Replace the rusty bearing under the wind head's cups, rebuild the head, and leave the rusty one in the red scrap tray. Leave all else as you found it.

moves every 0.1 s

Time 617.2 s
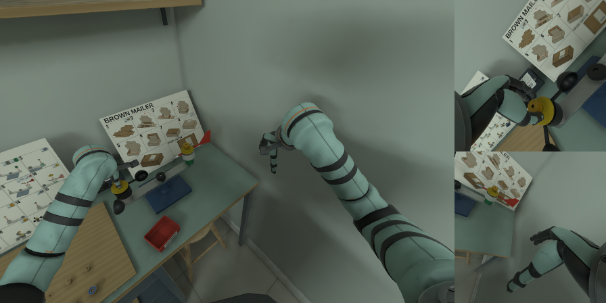C544 R530597344499600499484501599081t513490603i518589604m503590605e585601295 L407627345499600499563500422029t512482604i520442605m505439606e402609260

L498498499501550498500
L498497499501550498500
L498497499500550499500
L498497500500550499500i500499500m500501500
L498497501500550498500
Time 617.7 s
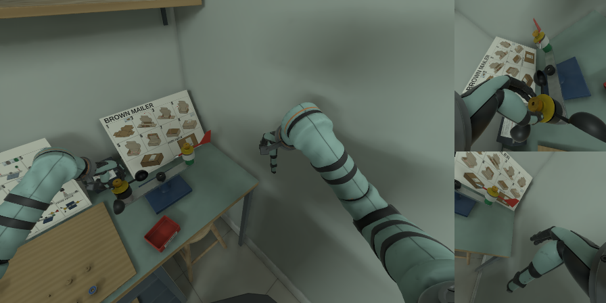C544 R530597344499600499484500599081t513490603i518589604m503590605e585601296 L407627345498600499473498404029t512482604i520442605m505439605e386599254

L499496501501550498500i500498500e501486519
L499496500501550499500t501500500e509486528
L500497500500550499500e513481536
L500497500500550499500
L500497501500549500500
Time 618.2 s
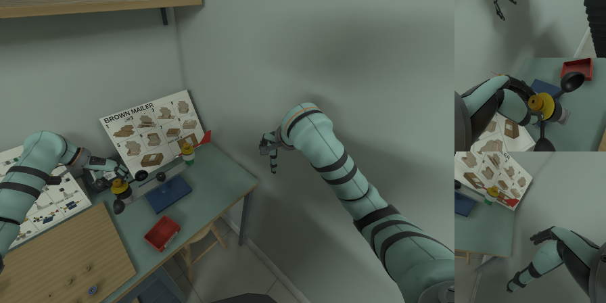C544 R530597344499600499484501599081t513490603i518589604m503590605e585601295 L406627345500600500403500475030t513482604i520440605m505440605e391590268

L501496500500540500500
L501496499500528500500
L500497498500515501500
L500497498499505501500
hold
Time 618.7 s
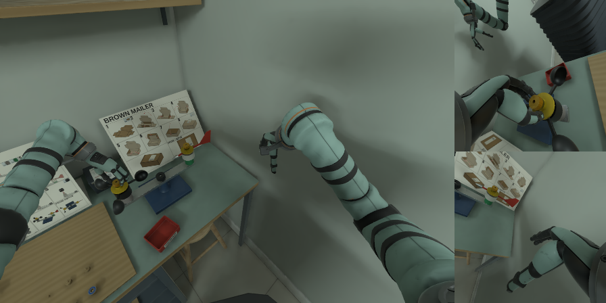C544 R530597344499600499484500599081t513490603i518589604m503590605e585601295 L406626346501600500401501511030t513482604i520439605m505440605e399580281

Li500501501
L500498499i500501500
L500492499
L501485498
L501483498
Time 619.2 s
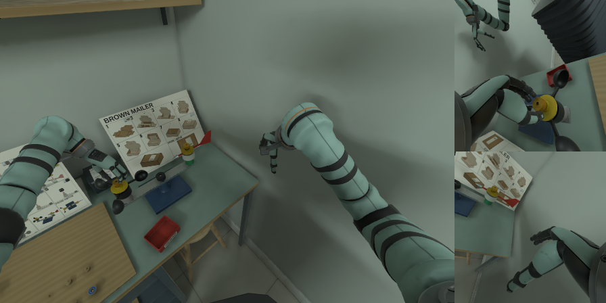C544 R530597344499600499484501599081t513490603i518589604m503590605e585601295 L406623346500600500401500511029t513482604i520440605m505440605e398580281

L500484498
L500489498
hold
L501498499
hold
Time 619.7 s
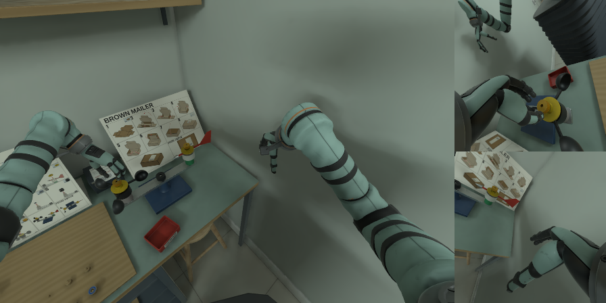C544 R530597344499600499484501599081t513490603i518589604m503590605e585601295 L406620346500600500401500511029t513482604i520440605m505440605e397578281

Lt500502500i500497500m501498500
hold
hold
Lm500499500
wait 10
L500498498
hold
L501498498
L501498498
hold
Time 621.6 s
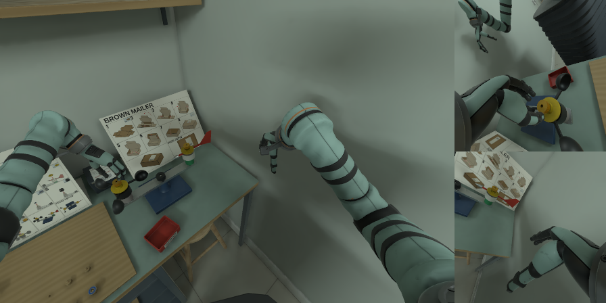C544 R530597344499600499484501599081t513490603i518589604m503590605e585601295 L406619346500600500401500511034t513483604i520437605m506437605e397578280

L501499498t500499500i500502500m500502500
L502505497t500496500i500501500
L502511496501500501500t500499500i500501500m500501500
L502514496
L501513497
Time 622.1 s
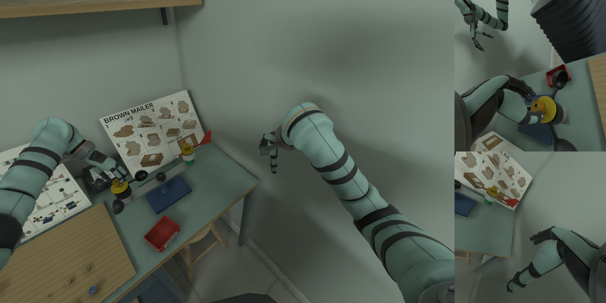C544 R530597344499600499484501599081t513490603i518589604m503590605e585601295 L407625345500600500401499511031t513482604i520438605m506439605e397581279

L501507498
hold
hold
L500498498
hold
hold
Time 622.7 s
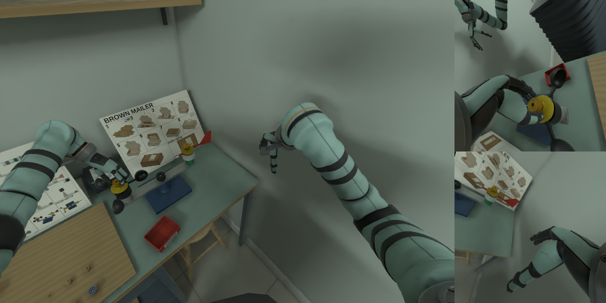C544 R530597344499600499484501599081t513490603i518589604m503590605e585601295 L407626345499600500401499511031t513482604i520438605m506439605e397582279

L501498499500499500500t500498500i500502500m500503500
Lt500496500i500504500m500505500
L500499498500498500500i500504500m500505500
L500499498500497500500t500496500i500504500m500505500
L500498498500492499500t500496500i500504500m500505500
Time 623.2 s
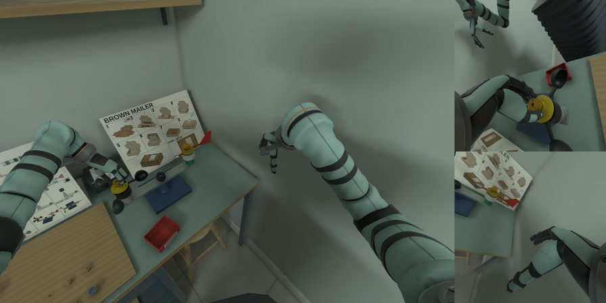C544 R530597344499600499484501599081t513490603i518589604m503590605e585601295 L407627344500600500400500508023t513479604i520443605m506444606e397583278

L500498498500485500500t500501500i500504500m500500499
L500498498500475500500i500504500m500500499
L500498499500466500500i500504500
L500499498501461500500t500499500i500501500
L500499498501460499500t501493499i499501499m500503499
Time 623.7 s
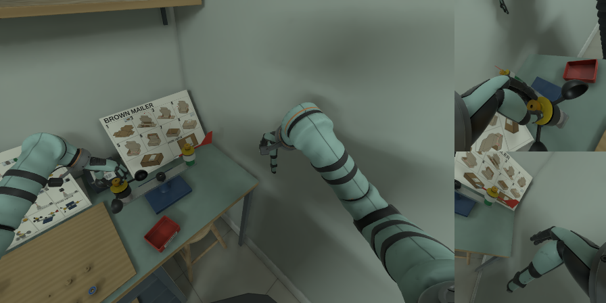C544 R530597344499600499484501599081t513490603i518589604m503590605e585601295 L407626344499600500413499451021t513479604i520448605m506443605e389591265

L500498499501461499500t501487497i499504499m499506498e492517473
L501499499501461500500t501484495i499506498m499509497
L500499499501461500500t501488496
L500499498500461499500t500491498i499504499m500511496
L499498498500460499500t499495499m500513496e503510491
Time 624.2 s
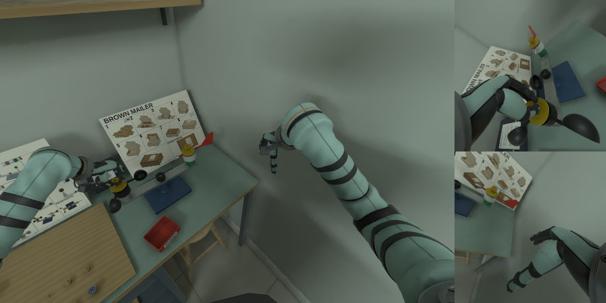C544 R530597344499600499484501599081t513490603i518589604m503590605e584601295 L407626344500600499461500408008t515468602i519453603m506442606e385598253

L498498498501460500500m499514495
L498499498501460501500t499494498m498512496
L497499497500460501500t500495498
L496499497500460501500
L496499496500460501500
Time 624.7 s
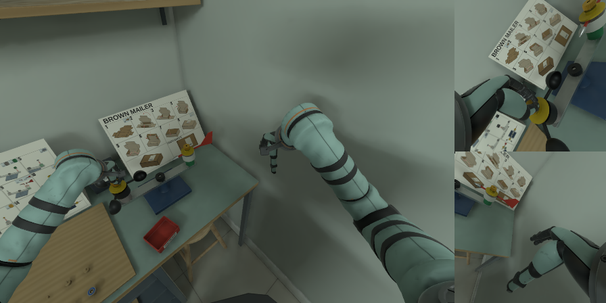C544 R530598343499600499484501599081t513490603i518589604m503590605e584601294 L408626345501600500540500408005t516464601i519454603m506440607e391604254

L496499495500460501500
L496499495499460501500
L496499495499459501500
L496499494499461501500t496496499i500503499m499514495
L497499494499468501500
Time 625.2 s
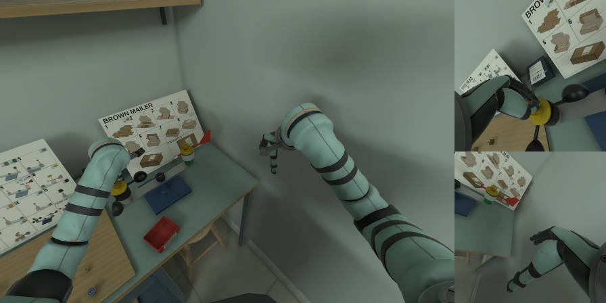C544 R529598343499600499484501599081t513490603i518589604m503590605e584601294 L407626345501600501591499458003t520464601i519453604m505443606e411610264

L498499494499477502500
L498500494499487502500
hold
Lt494495498i499504499m499511496
L499499495
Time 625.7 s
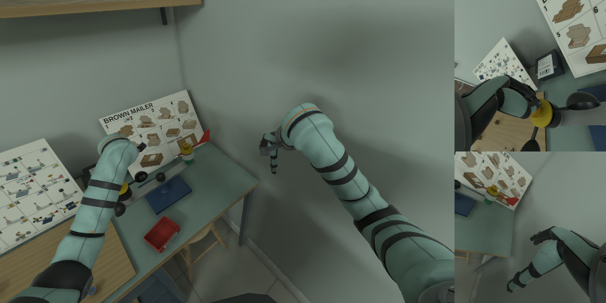C544 R530598343499600499484501599081t513490603i518589604m503590605e585601294 L407626345500600501596500473000t521463601i519455603m505447605e419610268

L499498498500500500500
hold
Lt494495499
Lm500508497
Li500503499
L501499495t494498499i500501499m500506497
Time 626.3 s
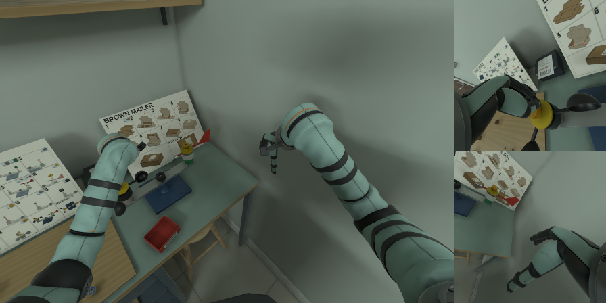C544 R530598343499600499484501599081t513490603i518589604m503590605e585601295 L407626345500600501596500473000t521462601i519454604m505449605e419610269

L501500494499500500500t492506502i500497501m500501499
Lt491512503i500493501m501497500
L500499495t491514503i500493501
L500494495t489516504m500498500
L500488495t487515503m500499500
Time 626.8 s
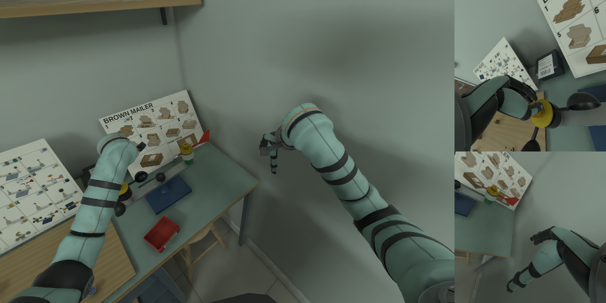C544 R530598343499600499484501599081t513490603i518589604m503590605e585601294 L407625345500600501596500473014t520473604i520447605m506445605e420610269

L499484496t487510501
L500483498t494503499
L500488500t501497499
Lt504495500
hold
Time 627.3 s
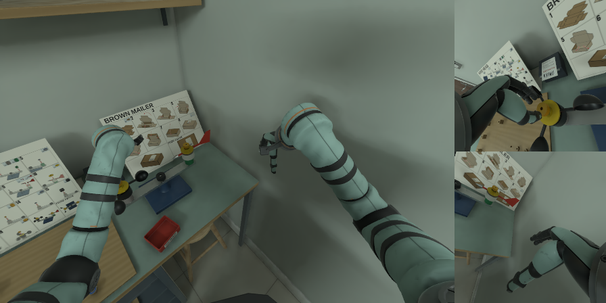C544 R530598344499600499484501599081t513490603i518589604m503590605e585601295 L407619345500600500596500473020t510478604i520446605m506445605e422609271

hold
hold
hold
hold
L499499499
hold
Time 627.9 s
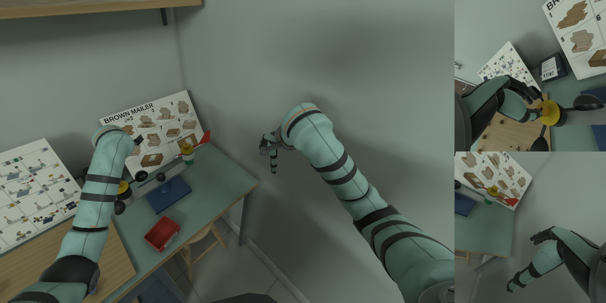C544 R530597344499600499484501599081t513490603i518589604m503590605e585601295 L407620345500600500596500473018t512476605i520446605m506445605e422609271

hold
L500498499500511500500t501501500i500498500m500499500
L500498499500523500500t501506500i500493500m500494500e468500487
L499499498500534500500t500508500i500492500m500493500
L499499498500542499500m500494500
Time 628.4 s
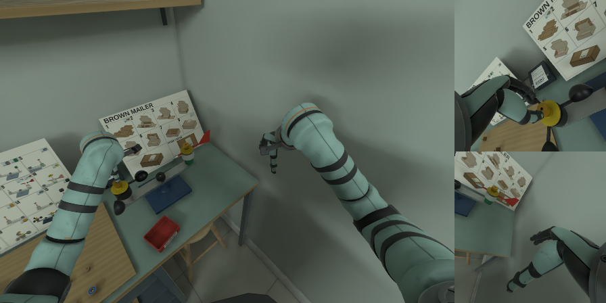C544 R530597344499600499484501599081t513490603i518589604m503590605e584601295 L407620345499600500584501445028t513481605i520440605m506440605e410609266

L500498499500546499500
L500498499500547499500
L500498498500546499500
L500498499501546499500
L500498499500546499500
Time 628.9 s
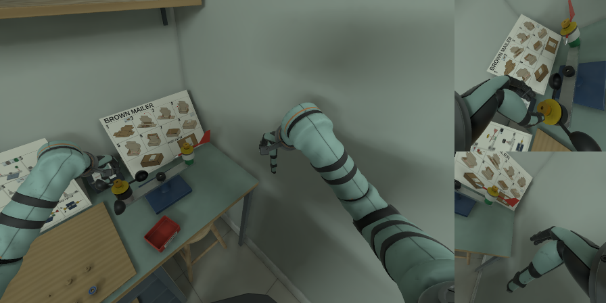C544 R530597344499600499484501599081t513490603i518589604m503590605e585601295 L407620345499600499504500400034t512484605i520438605m506437605e390602256

L500498499500546499500
L500498499500546498500
L500497500500546498500e500489513
L500497500501546499500
L501498500501546499500
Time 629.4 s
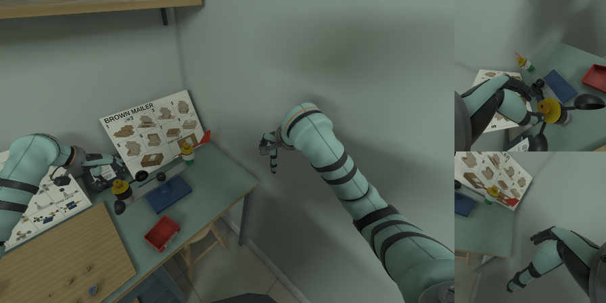C544 R530597344499600499484501599081t513490603i518589604m503590605e585601295 L407620345500600500426500433034t512484605i520438605m506437605e387595259

L501498499500546500500
L501497499500544500500
L501497499500536500500
L501498499500526500500
L500498499500514501500
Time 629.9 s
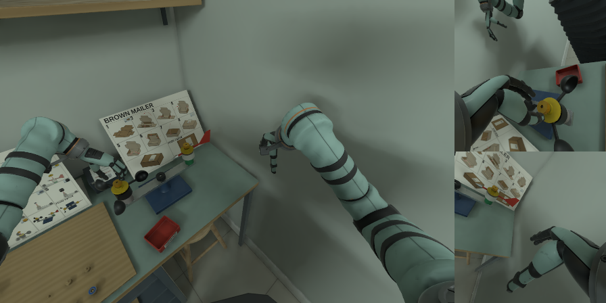C544 R530597344499600499484501599081t513490603i518589604m503590605e585601295 L407620345501600501400501492034t512484605i520438605m506437605e392585273

hold
hold
hold
hold
hold
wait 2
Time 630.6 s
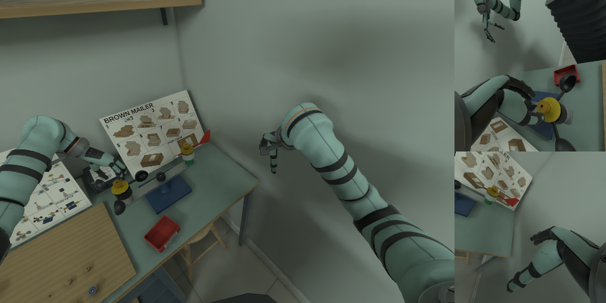C544 R530597344499600499484501599081t513490603i518589604m503590605e585601295 L407620345500600500400500494034t512484605i520438605m506437605e393584275

L502498499
hold
hold
hold
L501506497t500498500i500501500m500501500
L502513496
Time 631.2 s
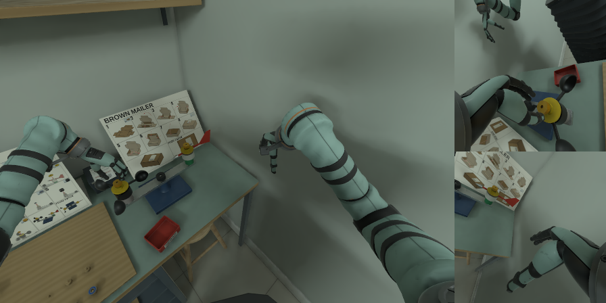C544 R530597344499600499484501599081t513490603i518589604m503590605e585601295 L408621345500600500400500494034t512484605i520438605m506437605e393585274

L501514497
L500512498500500500500m500501500
L501507498
hold
hold
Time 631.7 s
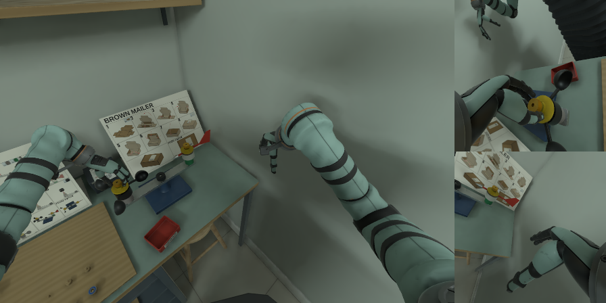C544 R530597344499600499484501599081t513490603i518589604m503590605e585601295 L408627344500600500400500494031t512482605i520439605m506439605e394587274

hold
Lt500494500i500505500m500505500
L500499499500499500500
L500498499500498500500t500494500i500505500m500506500
L500498499500496500500t500500499i500505500m500506500
L501498499500492500500i500505500m500501499
